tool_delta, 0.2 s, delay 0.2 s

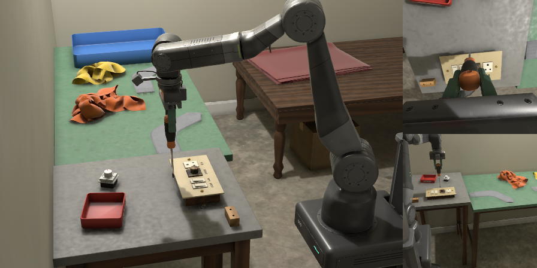R -93 749 1526, 1 100 0, -21 0 98, 31. Base. Camera 960, 0 45 89, 100 1 0

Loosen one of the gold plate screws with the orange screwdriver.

R493510469500500582490 B500500500
